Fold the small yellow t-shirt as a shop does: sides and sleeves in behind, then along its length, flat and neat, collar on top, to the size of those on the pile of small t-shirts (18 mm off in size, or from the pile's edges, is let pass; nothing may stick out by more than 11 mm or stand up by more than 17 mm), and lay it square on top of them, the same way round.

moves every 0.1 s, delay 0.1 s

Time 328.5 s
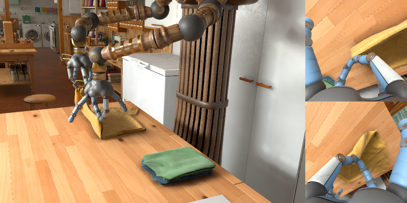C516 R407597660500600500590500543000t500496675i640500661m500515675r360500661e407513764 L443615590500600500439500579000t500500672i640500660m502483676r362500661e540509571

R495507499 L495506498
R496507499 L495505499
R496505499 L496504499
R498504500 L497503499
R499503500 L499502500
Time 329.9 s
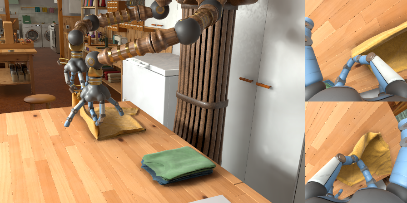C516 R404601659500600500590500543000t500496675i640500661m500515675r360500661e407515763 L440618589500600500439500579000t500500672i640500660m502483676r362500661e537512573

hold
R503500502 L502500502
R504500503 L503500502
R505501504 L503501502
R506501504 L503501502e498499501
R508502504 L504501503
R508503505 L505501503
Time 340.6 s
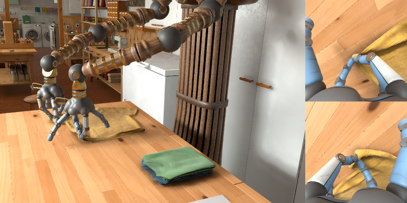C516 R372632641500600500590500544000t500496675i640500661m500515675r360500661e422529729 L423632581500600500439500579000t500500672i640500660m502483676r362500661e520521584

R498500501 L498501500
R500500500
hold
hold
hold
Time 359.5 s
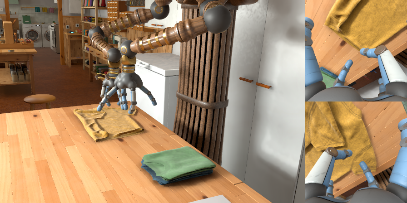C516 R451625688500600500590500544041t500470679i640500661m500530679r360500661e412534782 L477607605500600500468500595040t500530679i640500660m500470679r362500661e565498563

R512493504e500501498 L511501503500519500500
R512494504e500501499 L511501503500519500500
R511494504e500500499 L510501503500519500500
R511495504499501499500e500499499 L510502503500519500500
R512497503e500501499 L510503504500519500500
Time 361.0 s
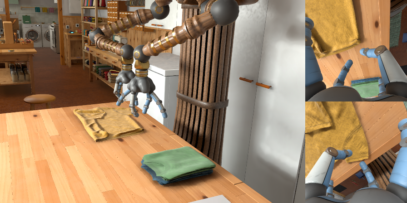C516 R469622692500600500590500544041t500470679i640500661m500530679r360500661e414538779 L491613608500600500564500577040t500530679i640500660m500470679r362500661e570491563

R513503504 L507508503500516500500
R512504503 L506508503500515500500
R511504503 L506507503500514500500
R509504503 L505506503499512500500e494499500
R508504503 L504505503499510500500e494497500
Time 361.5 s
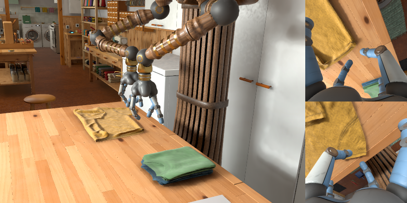C516 R476624694500600500590500544041t500470679i640500661m500530679r360500661e415541777 L495618609500600500585500553040t500530679i640500660m500470679r362500661e570492563

R507503503 L503503503500508500500
R505502502 L503503503500506500500
R504501502 L502502502500504500500
R502501502 L501501502500502500500
R501501501 L501500501500501500500
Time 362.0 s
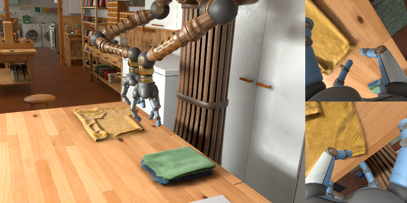C516 R479625694500600500590500544041t500470679i640500661m500530679r360500661e416542776 L496619610500600500590500544040t500530679i640500660m500470679r362500661e569491563

hold
hold
hold
L499500502
R500501502 L498502503
R499503503 L497504504
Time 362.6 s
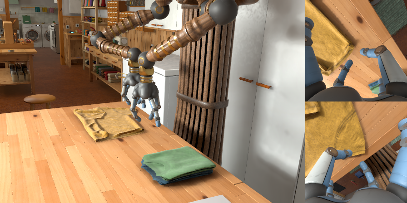C516 R478626694500600500590500544041t500470679i640500661m500530679r360500661e416542776 L495620610500600500590500544040t500530679i640500660m500470679r362500661e569492563

R499505503 L497507505
R499506503 L496509506
R499507503 L495510506
R499508503 L495511506
R500508502 L496511506e489509502
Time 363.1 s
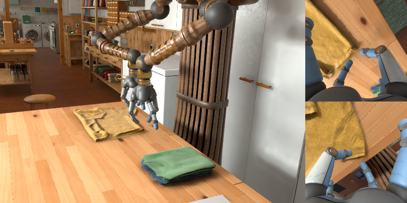C516 R478629695500600500590500544041t500470679i640500661m500530679r360500661e416543778 L493625613500600500590500544040t500530679i640500660m500470679r362500661e565497563

R500507502 L498511505
R500507502 L498511505
R500507502 L498512505
R500507501 L499512504
R500507501 L499511503
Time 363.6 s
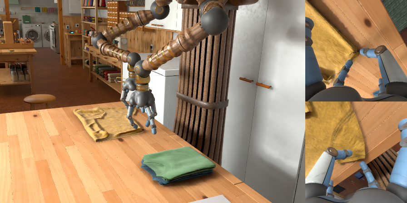C516 R477633695500600500590500544041t500470679i640500661m500530679r360500661e417545778 L492632615500600500590500544040t500530679i640500660m500470679r362500661e562503564

R501506501 L499509502
R501504502 L500506502
L501504502
R500501501
hold
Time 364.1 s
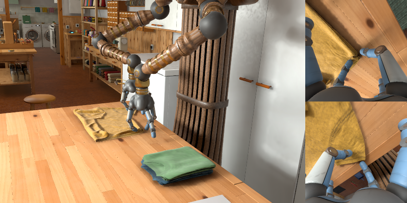C516 R477635695500600500590500544041t500470679i640500661m500530679r360500661e418545778 L491635615500600500590500544040t500530679i640500660m500470679r362500661e561506565

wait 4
L500500501
hold
R501501501
L501500501
hold
hold
R500501501
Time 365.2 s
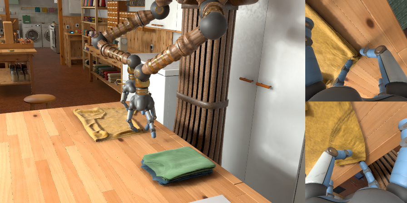C516 R478636695500600500590500544040t500471679i640500661m500530679r360500661e418546778 L491635615500600500590500544040t500530679i640500660m500471679r362500661e561506565

L500501501
hold
L501500501
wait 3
Rt500510500m500494500
Rt500511499m500490497
Rt500511499m500489496
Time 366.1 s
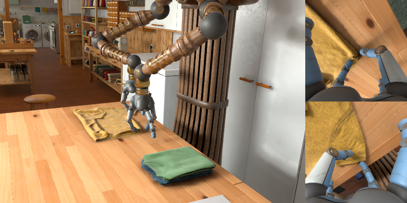C516 R477636695500600500590500544025t500480678i640500661m500524678r360500661e418546778 L491635615500600500590500544040t500530679i640500660m500471679r362500661e561506565

Rt500514496m500488495
Rt500514495m500490496
Rt500515493m500490496
Rt500515492m500490496
Rt500515492m500490496
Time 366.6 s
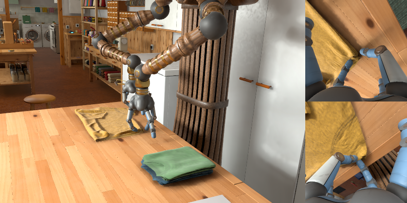C516 R477636695500600500590500544000t500494674i640500661m500514674r360500661e418546778 L491635615500600500590500544040t500530679i640500660m500471679r362500661e561506565

Rt500516491m500490495
hold
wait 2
Lt500495500m500504500
Lt500490500m500506500
Lt500489499m500511496
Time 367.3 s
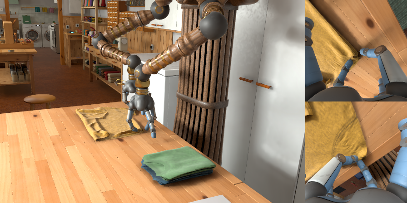C516 R477636695500600500590500544000t500496675i640500661m500515675r360500661e418546778 L491635615500600500590500544036t500528679i640500660m500472679r362500661e561506565

Lt500488498m500512495
Lt500486496m500512495
L500499501t500485495m500510496
Lt500485493m500510496
Lt500484491m500510495
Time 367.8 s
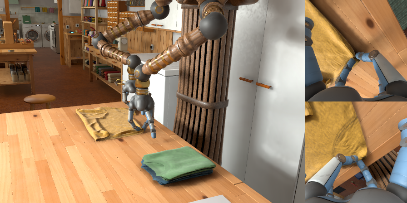C516 R477636695500600500590500544000t500496675i640500661m500515675r360500661e418546778 L491636615500600500590500544001t500507675i640500660m501487674r362500661e561506565

Lt500483490
Lm499511494
Lm499511494
hold
hold
Lm499511494
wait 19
R500499501
R499498501
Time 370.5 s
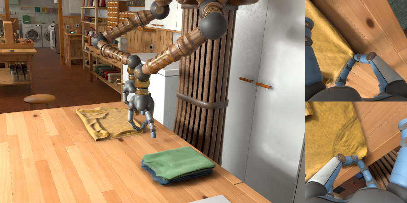C516 R477636695500600500590500544000t500496675i640500661m500515675r360500661e418546778 L491635615500600500590500544000t500505675i640500660m501485675r362500661e561506565

R499497501 L501498501
R499497500
R498496500 L501498501
R497495499 L501498500
R497494499 L501497500
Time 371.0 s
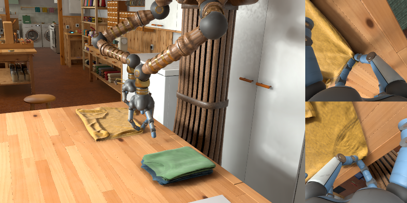C516 R476634695500600500590500544000t500496675i640500661m500515675r360500661e417544778 L492635615500600500590500544000t500505675i640500660m501485675r362500661e562505565

R496493499 L500496501
R495493499 L501496501
R493493498 L501497500
R492493497 L501496500
R491493497 L500496500
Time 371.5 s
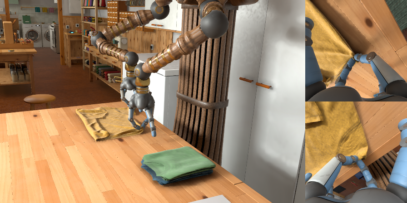C516 R473630693500600500590500544000t500496675i640500661m500515675r360500661e416542778 L492633614500600500590500544000t500505675i640500660m501485675r362500661e562504564

R491493497 L500496500
R491493497 L500496500
R490494496 L500496500
R489495496 L500496500
R488495496 L499496499
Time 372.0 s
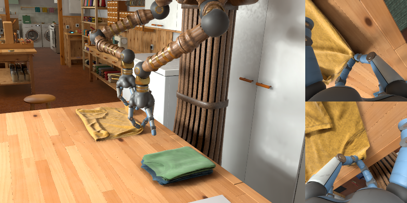C516 R467627691500600500590500544000t500496675i640500661m500515675r360500661e414538778 L491631614500600500590500544000t500505675i640500660m501485675r362500661e563503564

R487495495 L498496499
R487496495 L498497499
R487496495 L498497499
R486497495 L497497499
R487498495 L497497499
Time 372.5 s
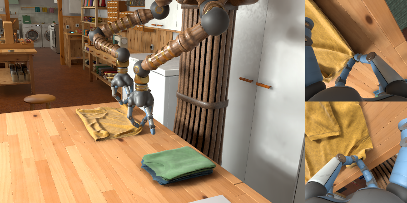C516 R460625688500600500590500544000t500496675i640500661m500515675r360500661e413535778 L490630612500600500590500544000t500505675i640500660m501485675r362500661e562501564

R487499496 L497497499
R487499496 L496497498
R487499495 L495497498
R487499495 L495497498e492495501
R487499495 L495497497e491497502
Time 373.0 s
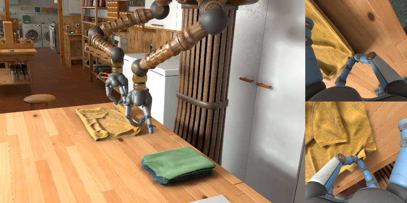C516 R453624684500600500590500544000t500496675i640500661m500515675r360500661e412533778 L488629611500600500590500544000t500505675i640500660m501485675r362500661e561500564

R487499495 L494497497
R487500495 L493497498
R488500495 L493497497
R488499495 L493498497
R488499496 L494499497
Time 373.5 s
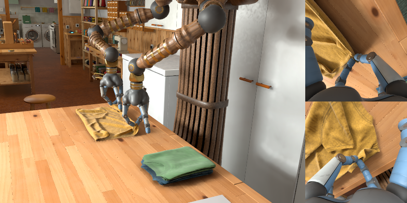C516 R445624681500600500590500544000t500496675i640500661m500515675r360500661e411532777 L483627609500600500590500544000t500505675i640500660m501485675r362500661e559499564

R487500496 L494499497
R488500495 L494499497
R488500495 L494500498
R489501495 L494500498
R490501496 L494500498
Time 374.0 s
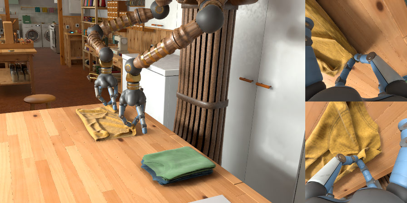C516 R439624678500600500590500544000t500496675i640500661m500515675r360500661e411531776 L480627607500600500590500544000t500505675i640500660m501485675r362500661e557500565

R491501496 L494500498
R491500496 L495500498
R492501497 L496500499
R494501498 L496501499
R495501499 L497501499
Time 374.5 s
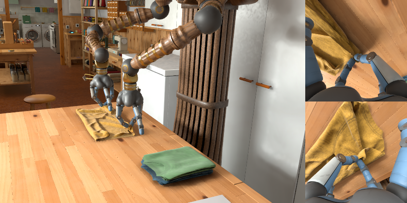C516 R433625675500600500590500544000t500496675i640500661m500515675r360500661e411531774 L477628605500600500590500544000t500505675i640500660m501485675r362500661e555501565

R495500499 L498500499e492499502
R496500499 L498500500e494498501
R498500500 Le496501501
R499500500 L499499500
hold
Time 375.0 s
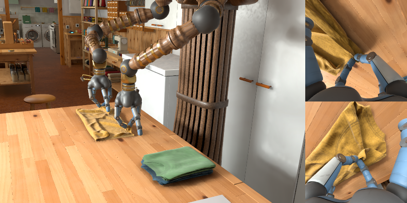C516 R431626674500600500590500544000t500496675i640500661m500515675r360500661e411531774 L476628604500600500590500544000t500505675i640500660m501485675r362500661e554500566

R500500501
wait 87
R500500501
L500500501
R499500500
R497500499 L500501500
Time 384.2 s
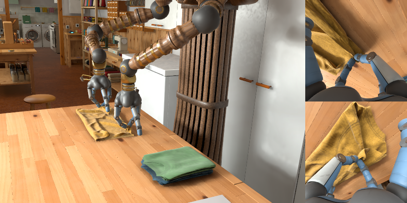C516 R431626674500600500590500544000t500496675i640500661m500515675r360500661e411531774 L475628604500600500590500544000t500505675i640500660m501485675r362500661e554500566

R496501498 L499501499
R496501498 L498501499
R496501497 L498502499
R495502497 L499502499
R495502497 L499502499
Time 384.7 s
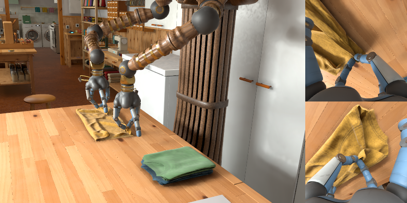C516 R428627672500600500590500544000t500496675i640500661m500515675r360500661e411531772 L474630603500600500590500544000t500505675i640500660m501485675r362500661e553501566

R495502497 L499502499
R495502497 L499502499
R494502498 L498502499
R495502498 L498502499
R495503497 L499502499
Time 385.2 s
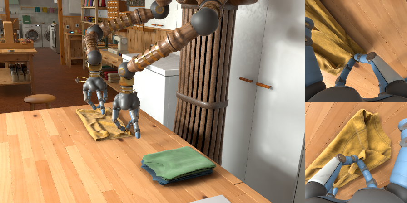C516 R425628670500600500590500544000t500496675i640500661m500515675r360500661e411531770 L473631602500600500590500544000t500505675i640500660m501485675r362500661e553503566

R495503497 L499502499
R495503497 L499502499
R495503497 L499503499
R496504498 L499503499
R496504498 L499502499
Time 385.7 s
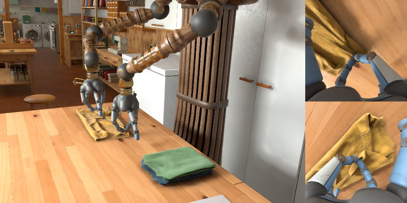C516 R422630668500600500590500544000t500496675i640500661m500515675r360500661e412532768 L472633601500600500590500544000t500505675i640500660m501485675r362500661e552504566

R496503498e500499494 L500502500
R497502499 L500502500
R498501499 L500501500
R499501500
L501500501
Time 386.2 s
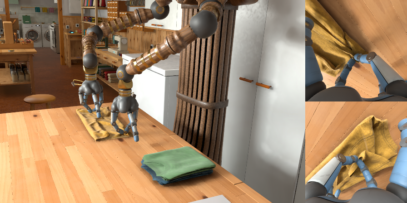C516 R420632666500600500590500544000t500496675i640500661m500515675r360500661e412532767 L472634600500600500590500544000t500505675i640500660m501485675r362500661e552505566

R500500501
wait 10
Rt500496501m500507504
Rt500492500m500510503
hold
Rt500479509m500508502
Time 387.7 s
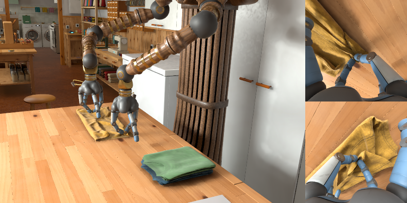C516 R420632666500600500590500544014t500490675i640500661m500523678r360500661e412532767 L472634600500600500590500544000t500505675i640500660m501485675r362500661e552505566

Rt500479509
Rt500479508
Rt500478506
Rt500477505
Rt500477503
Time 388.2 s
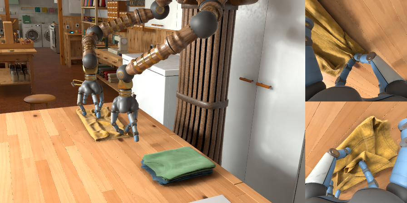C516 R420632666500600500590500544056t500452688i640500661m500527679r360500661e412532767 L472634600500600500590500544000t500505675i640500660m501485675r362500661e552505566

Rt500477502
Rt500477500
Rt500477499
Rt500477497
Rt500477496
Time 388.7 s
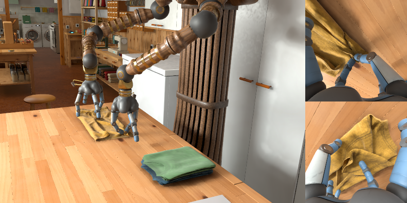C516 R420632666500600500590500544088t500420688i640500661m500527679r360500661e412532767 L472634600500600500590500544000t500505675i640500660m501485675r362500661e552505566

Rt500477495 Lt500508500m499494500
Rt500477493
Rt500479492 Lt500509500
Lt500514504m500494500
Lt500513504m500493500
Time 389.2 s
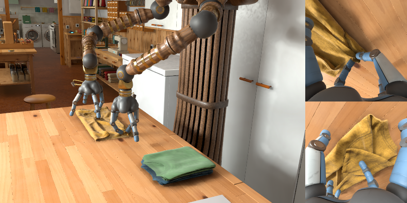C516 R420632666500600500590500544123t500385678i640500661m500527679r360500661e412532767 L472634600500600500590500544020t500519677i640500660m500479674r362500661e552505566

Lm500493501
Lm500491502
Lm500491502
Lm500491502
Lm500490502
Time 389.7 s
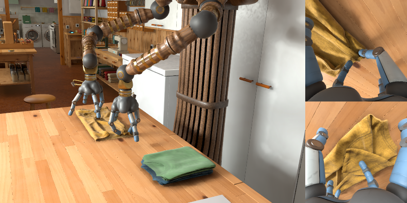C516 R420632666500600500590500544124t500384677i640500661m500527679r360500661e412532767 L472634600500600500590500544038t500525679i640500660m500467676r362500661e552505566

Lm500490502
Lm500490501
Lm500490501
Lm500490501
Lm500490501
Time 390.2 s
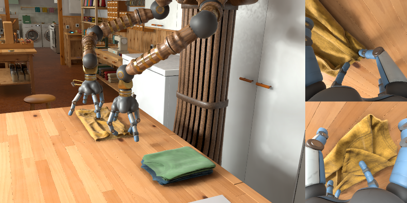C516 R420632666500600500590500544124t500384677i640500661m500527679r360500661e412532767 L472634600500600500590500544053t500525679i640500660m500453678r362500661e552505566

Lm500490501
Lm500490500
hold
Lm500496500
hold
